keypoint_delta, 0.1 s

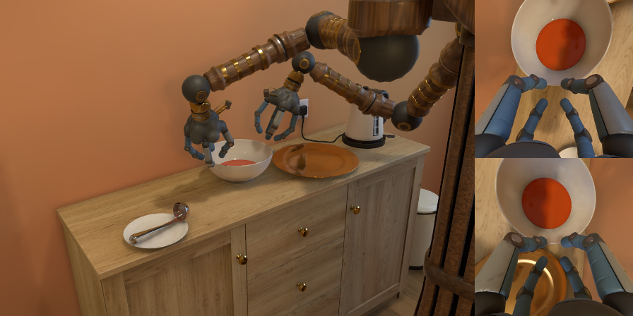R 99 586 1582, -43 90 -5, 7 9 99, 46, tips 0 -33 179, 33 0 179, 0 33 179, -33 0 179. L -105 587 1393, 8 90 42, 100 -9 -1, 46, tips 0 33 179, 33 0 179, 0 -33 179, -33 0 179. Camera 1526, -1 40 92, 100 3 0

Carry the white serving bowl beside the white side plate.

R493516500499500495499500504t500500500i500500500m500500500r500500500 L501515508t500500500i500500500m500500500r501500500
